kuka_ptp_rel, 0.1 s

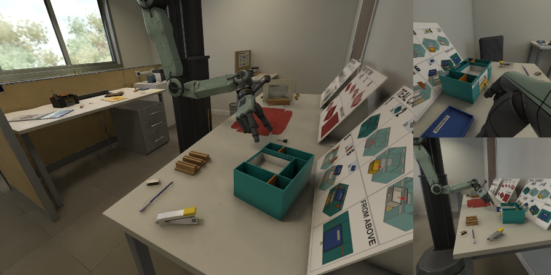R joints -98 6 95 -47 -78 114, 163 561 861, 8 59 -81, 100 -7 4, 79, tips 20 -11 148, 20 122 150, 8 52 90, -13 48 80. Torso joints 686. Base. Camera 820 756 1154, -75 -52 -41, -55 84 -7

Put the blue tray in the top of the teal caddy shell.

PTP_REL {A1 -1.26, A2 1.51, A3 -3.19, A4 -0.81, A5 -0.98, A6 3.77}
GRIP(79.5)
